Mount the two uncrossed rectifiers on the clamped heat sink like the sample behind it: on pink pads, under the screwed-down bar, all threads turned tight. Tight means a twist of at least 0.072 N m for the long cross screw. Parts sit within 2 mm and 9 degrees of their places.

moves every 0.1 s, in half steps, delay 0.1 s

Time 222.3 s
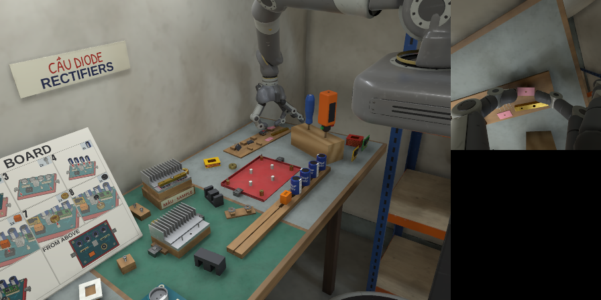C526 R536636574501600500593500537030t500472658i530625656m500526661r470625656e532507496

hold
hold
hold
Rt500505500m500494500
hold
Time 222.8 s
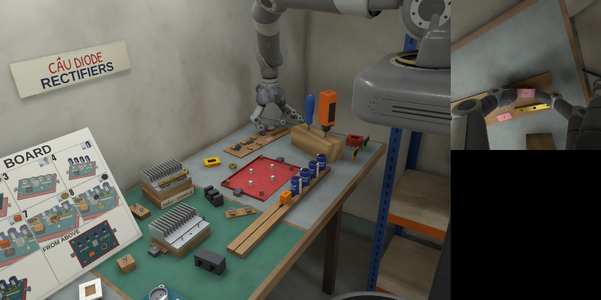C526 R536637574500600500593500537030t500472658i530625656m500526661r470625656e532507496

hold
Rt500500499i500499501m500498498r500499501
Rt500501498i500494506m500495497r500494506
Ri500493506r500493506
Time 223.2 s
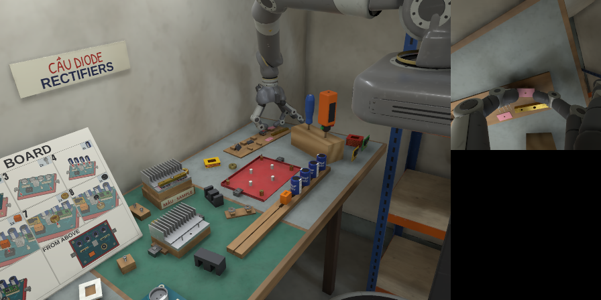C526 R536637574500600500593500537025t500475659i530625657m500523661r470625657e532507496

Ri500493506m500496498r500493506
Ri500492506r500492506
Ri500492506r500492506
Ri500492506r500492506
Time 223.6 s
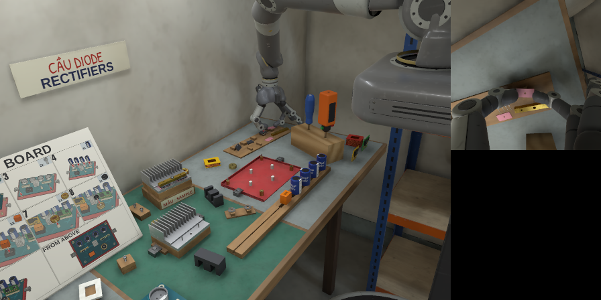C526 R536637574500600500593500537025t500474658i530617664m500522660r470617664e532507496

Ri500492505r500492505
R500498500
R500494500
R500492500i500496502r500496502
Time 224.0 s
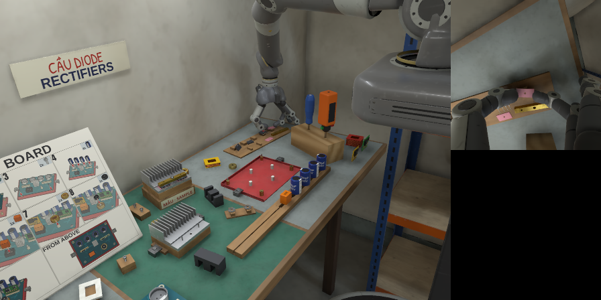C526 R536637574500600500593500537025t500474658i530607671m500522660r470607671e532507496

R500488500i500495502r500495502
R500482500
R500474500i500497502r500497502
R502466499
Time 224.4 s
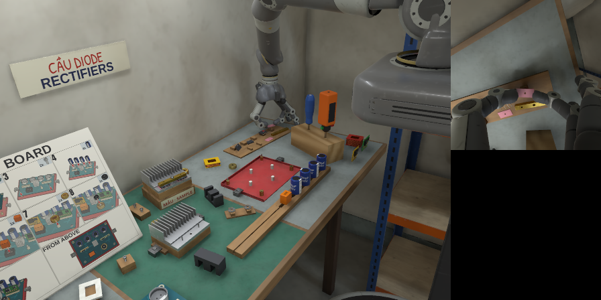C526 R536634574500600500593500537025t500474658i530601673m500522660r470601673e532505496

R497452492
R491440481500498500500
R482444459500496500500
R469462431500494500500
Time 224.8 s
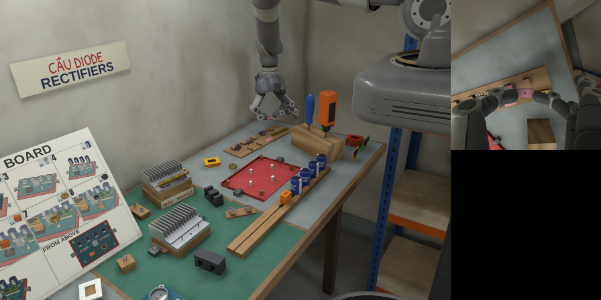C526 R535624572500600500593500537025t500474658i530600674m500522660r470600674e531496492

R461482412499492498500
R458494405499490498500
R458500402499490498500e464468430
R458500402499492498500
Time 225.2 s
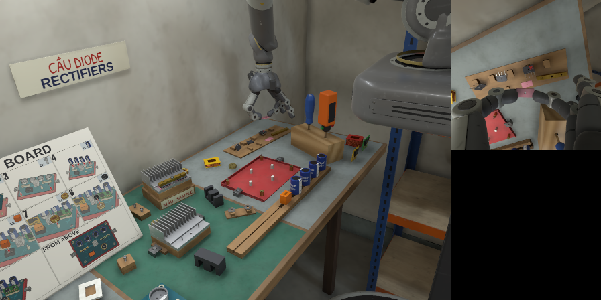C526 R529619557500600501591500542025t500474658i530600674m500522660r470600674e525484480

R457500403500492497500
R457500403499492498500
R457500403499492498500
R459500403499492498500
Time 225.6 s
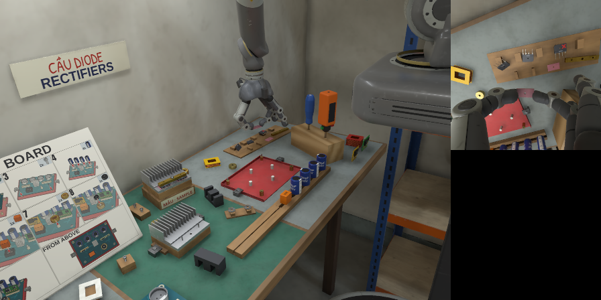C526 R518619533501600501587499549025t500474658i530600674m500522660r470600674e518478464

R459500403499490498500
R458500405500490500500
R458500405500492500500
R457500403499492498500
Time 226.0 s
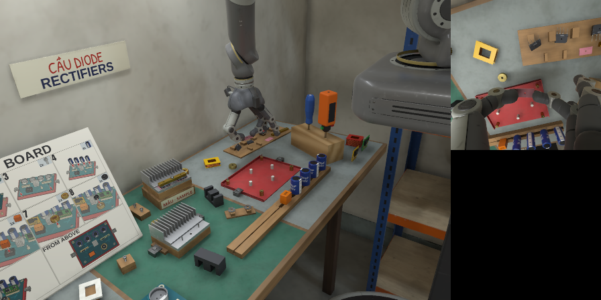C526 R509619511502600501584498555025t500474658i530600674m500522660r470600674e515472449

R457500403499492498500
R459500403499492498500
R459500403500490500500e497496418
R458500405500490500500e499500417
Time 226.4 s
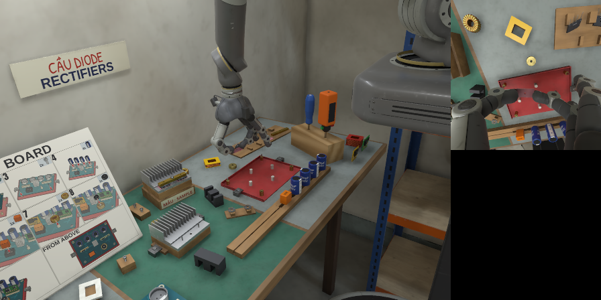C526 R499618490502600501580497560025t500474658i530600674m500522660r470600674e514470432

R457500403502492499500e502500422
R457500403502492499500e508500425
R458500405500490500500e509502427
R458500405499490498500
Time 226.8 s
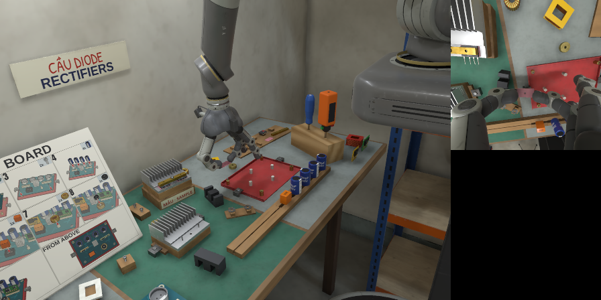C526 R490619468503600503576496565025t500474658i530600674m500522660r470600674e515470414

R457500403499492498500
R459502403500492500500
R459500403500492500500
R459500403500492500500
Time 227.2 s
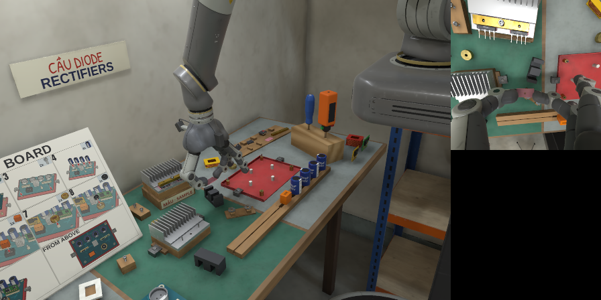C526 R480619447503600503571495570025t500474658i530600674m500522660r470600674e517472398

R458500405500490500500
R458500405500490500500
R461502412500492500500
R466506423500494500500
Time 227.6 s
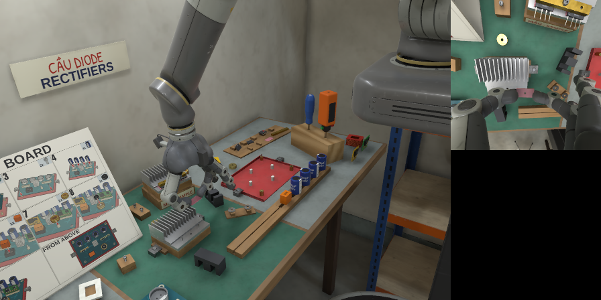C526 R471619425504600504566495575025t500474658i530600674m500522660r470600674e521475384

R475516442500496500500
R483528463498496501500
R491532481
R496524495
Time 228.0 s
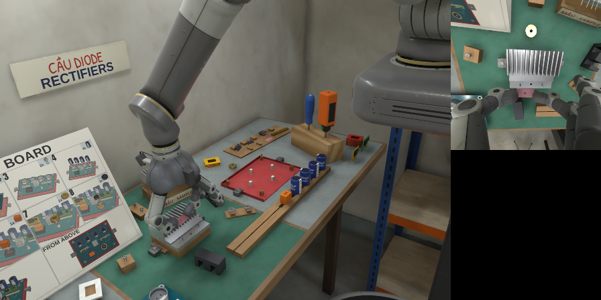C526 R465622412504600504563494577025t500474658i530600674m500522660r470600674e522481377

R500514500500500500500
hold
hold
hold
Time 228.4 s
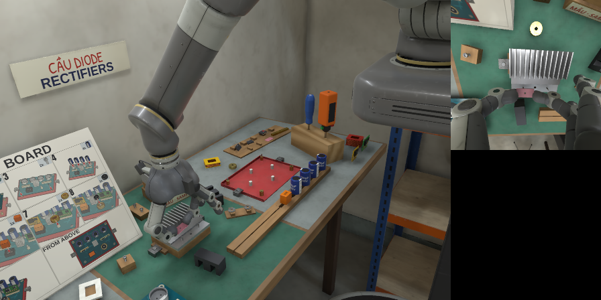C526 R465626411504600504563494577025t500474658i530600674m500522660r470600674e521484377

hold
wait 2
R502506496500502500500
R504512492
R503514493500502500500
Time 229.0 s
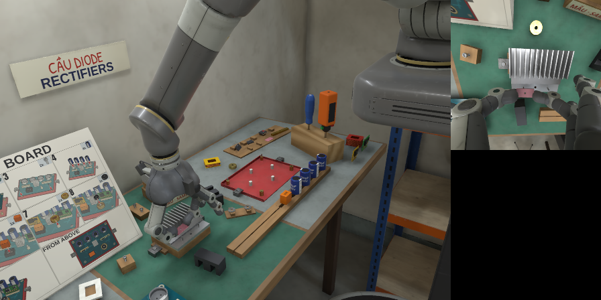C526 R465627410504600504564494577025t500474658i530600674m500522660r470600674e521484377

R500514497
R500512500
R501508502t500503498m500497499
R501506502
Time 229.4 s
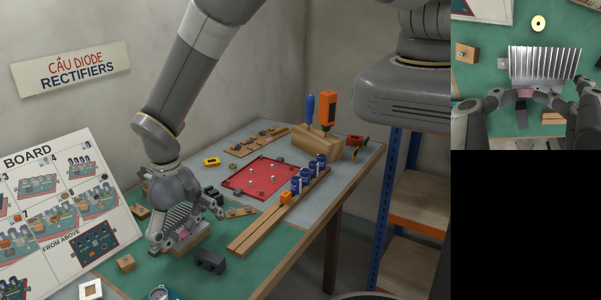C526 R465630410504600504564494576025t500474658i530600674m500522660r470600674e521486376

R500506500
R500504500
R500506500
hold
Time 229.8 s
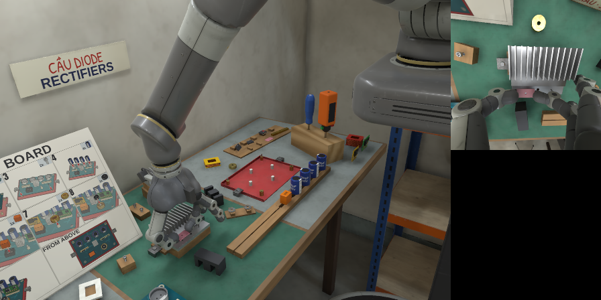C526 R465630410504600504564494576025t500475657i530600674m500523660r470600674e520487377

hold
R501504502
R500504503
R498504501
R500504500
hold
R502504499
hold
R504504499t500501500m500495498
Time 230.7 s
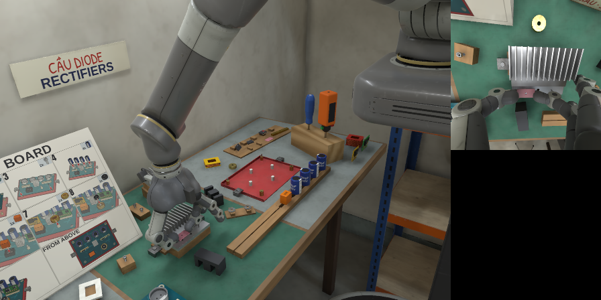C526 R465630410504600504564494576025t500475656i530600674m500523660r470600674e520487377

hold
R504504502
R501502502
R500502503
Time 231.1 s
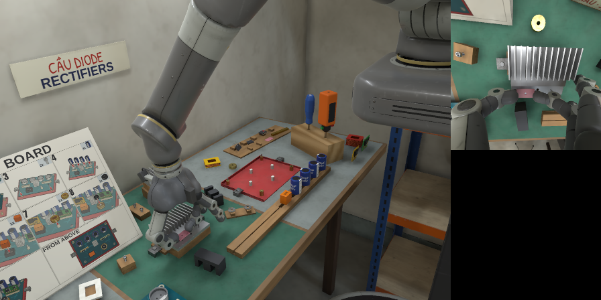C526 R465630410504600504564495576025t500474656i530600674m500522659r470600674e520487377

hold
R498504501
R500504500
R502504499
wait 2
R500504500
R498504501
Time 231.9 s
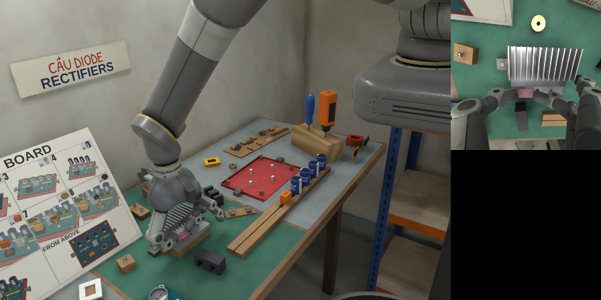C526 R465630410504600504564494576025t500474656i530600674m500522659r470600674e520487377

hold
R497502500
R499500498
R500498497
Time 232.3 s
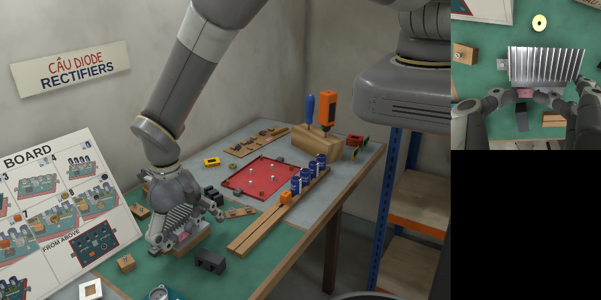C526 R465631410504600504564494576025t500474657i530600674m500522660r470600674e520488377

hold
R503500498
hold
R504500499
hold
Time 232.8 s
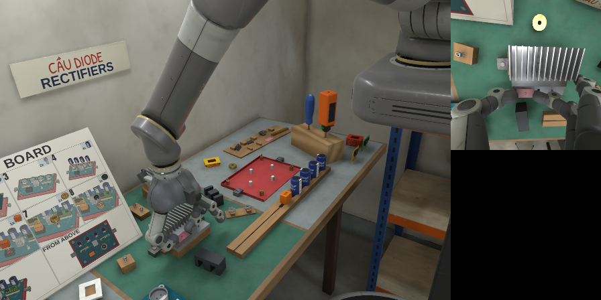C526 R465631409504600504564494576025t500474657i530600674m500522660r470600674e520487377

R506500501
R502500503
R502500503
R501500504
hold
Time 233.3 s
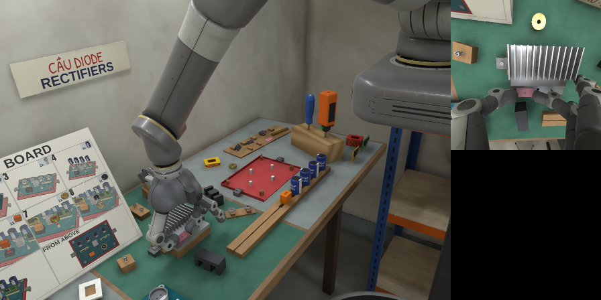C526 R466631410504600504564494576025t500474657i530600674m500522660r470600674e520487377

R498500504
hold
R497500502
hold
R498500501
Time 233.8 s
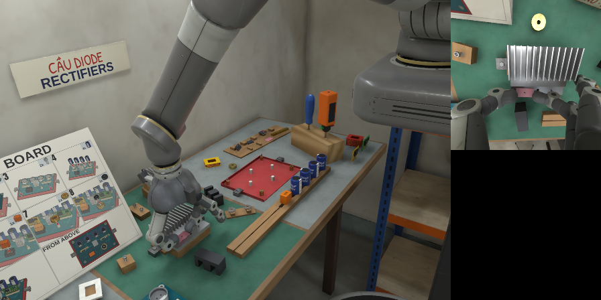C526 R465631410504600504564494576025t500474657i530600674m500521659r470600674e520487377

hold
R500500500
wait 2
R500504500
R498506501
R498508501
R500506500
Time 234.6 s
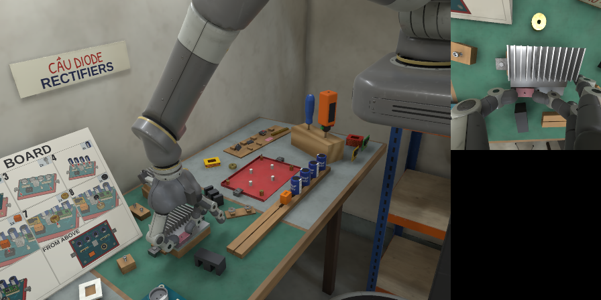C526 R465632410504600504564494576025t500474657i530600674m500521659r470600674e520488377

R500504500
R500504500
hold
hold
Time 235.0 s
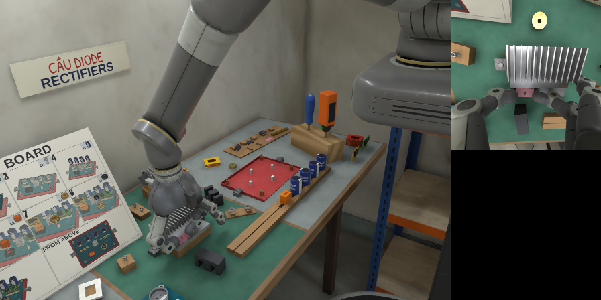C526 R465633410504600504564494576025t500474657i530601674m500521659r470600674e519489377

hold
Rt500501500m500498500
Rt500499500m500499500
Rt500498500m500502500
Rt500497500m500503500
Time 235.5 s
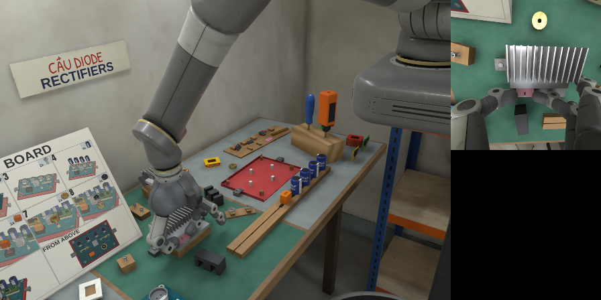C526 R465633410504600504564494576025t500473657i530601674m500521660r470600674e519489377

Rt500496500m500504500
hold
Rt500497500m500503500
Rm500503500
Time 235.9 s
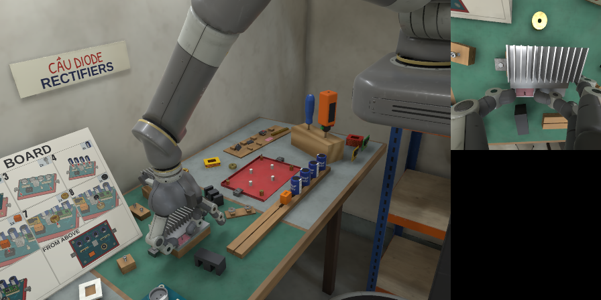C526 R465633410504600504564494576032t500470657i530601674m500525660r470600674e519489377

Rt500500501
Rt500501500
Rt500501500
hold
R500500500
R500498500
R500492500
R498488501e506494495
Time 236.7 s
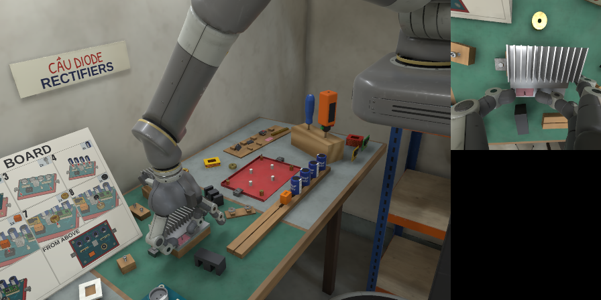C526 R465633410504600504564494576034t500470657i530601674m500527659r470600674e520489377

R500480500m500499500
R501472502i500512493m500501500r500512493
R503460510501498502500t500500501i500516490r500516490
R508450521502498503500i500515490r500516490
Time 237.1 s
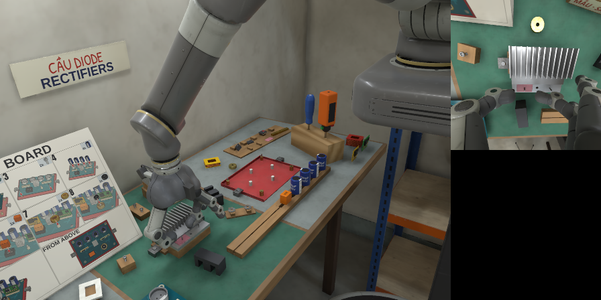C526 R465627410503600504564495576034t500470657i530607671m500527659r470606671e521486376

R518454541505496504500i500512491r500512490
R527468567509494506500i500509492r500509492
R531484586510492507500i500507494r500505496
R535496593510490510500r500507494
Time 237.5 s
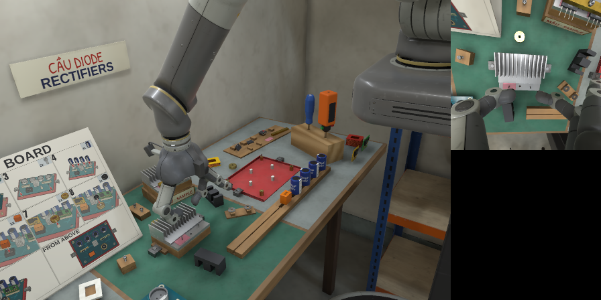C526 R469619419500600508562494578035t500470658i530621660m500528660r470618663e524476378

R537500595510490510500i500505496
R537500595511492509500
R532500585511492509500i500502498
R525500568509494509500
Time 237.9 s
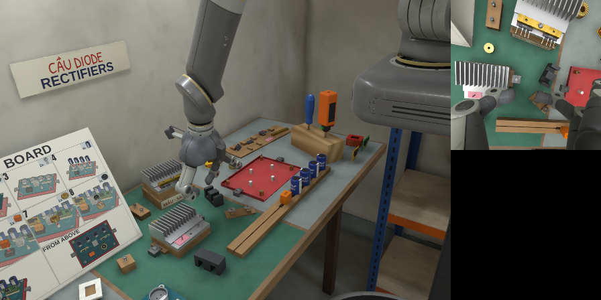C526 R477619442491598516556492582035t500470658i530625657m500528660r470624658e522469391

R522500558507494507500e492474575
R522500554506496505500e496474590
R519500546505496506500e499472607
R515500541504496505500e505474612
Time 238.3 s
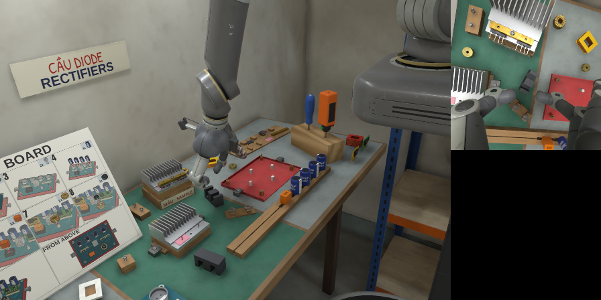C526 R481619454485597521553490584035t500470658i530625657m500528660r470624658e520462410

R519500543505496504500e508480620
R515498541504496505500e514486604
R514500539504496505500e515492588
R521500556506496508500e519496590
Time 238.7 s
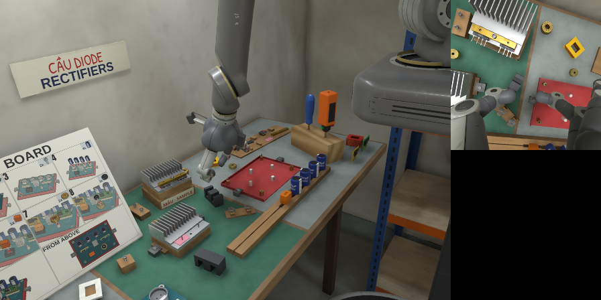C526 R485619464481595524551489586035t500470658i530625657m500528660r470624658e522458433

R528500573507494510500e524500594
R531500584507492510500e528502596
R535500589508490511500e536506605
R535502593509490513500e544512611
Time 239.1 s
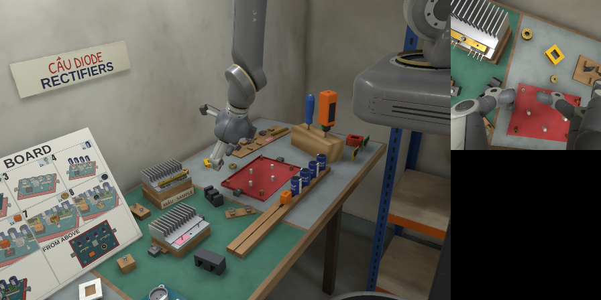C526 R491619481473592528547487587035t500470658i530625657m500528660r470624658e527458453

R537502595508492514500e550514607
R537500595507492513500e558514601
R538500593508490511500e564516595
R537500595509490513500e567520589
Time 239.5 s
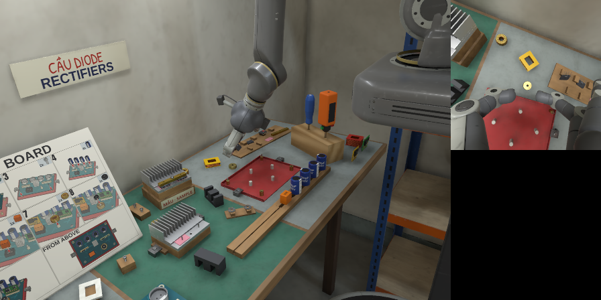C526 R499619501463587531542485590035t500470658i530625657m500528660r470624658e537460475

R537502595508490514500e574522585
R537502595508492514500e576524578
R535502593509492513500
R527518572507492510500
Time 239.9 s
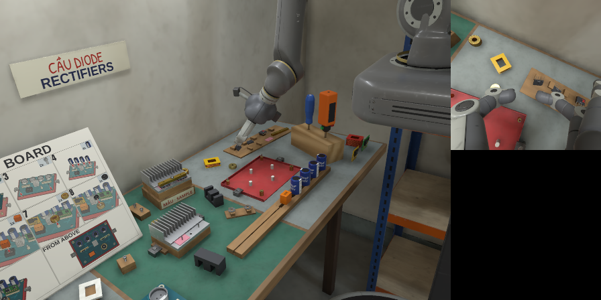C526 R506619523452581534537483592035t500470658i530625657m500528660r470624658e553465494

R518538549503496508500
R507546527502498503500
R498544511
R494532505
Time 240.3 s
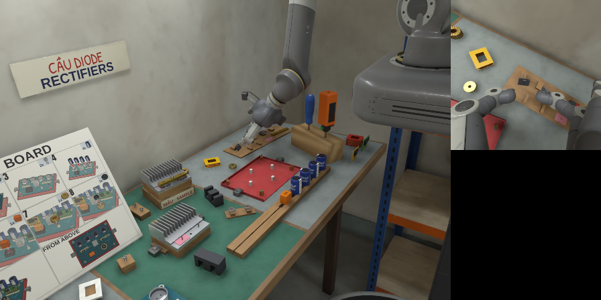C526 R509627532448578534534482592035t500470658i530625657m500528660r470624658e562474505

R492520503
R495510504
hold
hold
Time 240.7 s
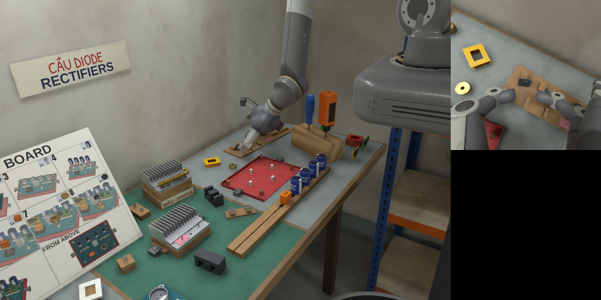C526 R508631533448578535534482592035t500470658i530625657m500528660r470624658e560479506

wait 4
R497502500496500498500
R492504503494500495500
R489506505493498490500
R487508507492498489500
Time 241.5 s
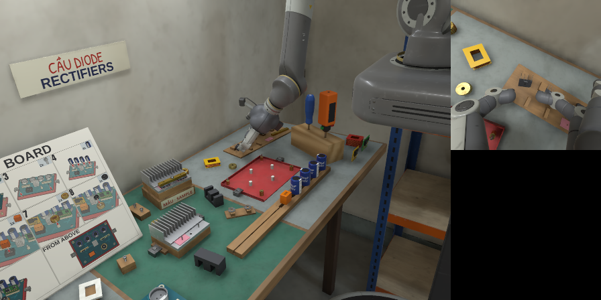C526 R508631533449579533534483593035t500470658i530625657m500528660r470624658e559479506

R487508507491498487500
R487508507491498487500
R489508505491498487500
R489510505492498489500
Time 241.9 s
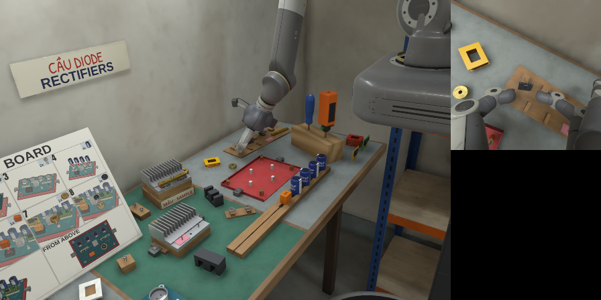C526 R505633534456586526531487594035t500470658i530625657m500528660r470624658e557478504

R489512505494500492500
R491516504
R492516503499500498500
R495510504
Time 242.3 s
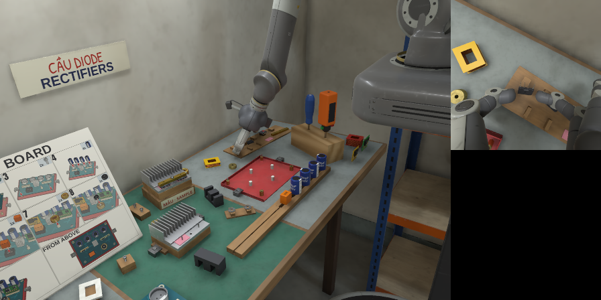C526 R503636535461590522530489595035t500470658i530625657m500528660r470624658e555480504

R497506502
hold
hold
hold
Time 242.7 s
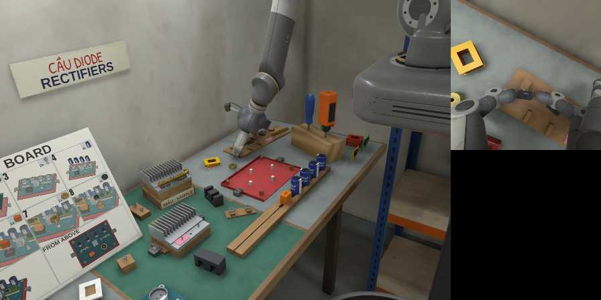C526 R502638536462590522530490595035t500470658i530625657m500528660r470624658e554482505

hold
hold
Rt500508500m500492500
Rt500501500i500499501m500499500
Rt500502499i500495504m500496499r500498502
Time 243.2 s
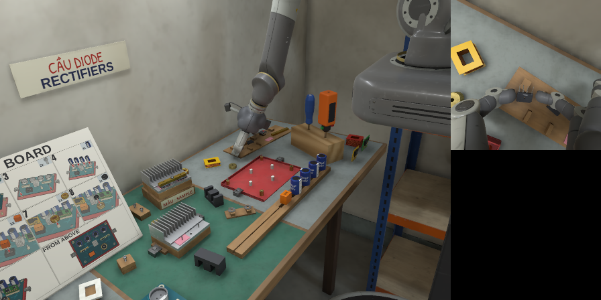C526 R502638536462590522530490595033t500471658i530625657m500527660r470624658e554482505

Rt500502499i500493506m500497499r500494505
Ri500493506r500491507
Ri500492506m500497499r500491507
Rt500503499i500492506m500497499r500492506
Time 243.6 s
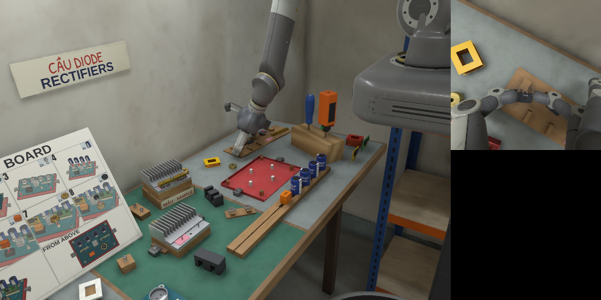C526 R502638536462590522530490595025t500474657i530619662m500522659r470618662e554482505

Ri500492506r500492506
Ri500492505r500492505
Ri500494504m500497499
Rt500502500r500494504
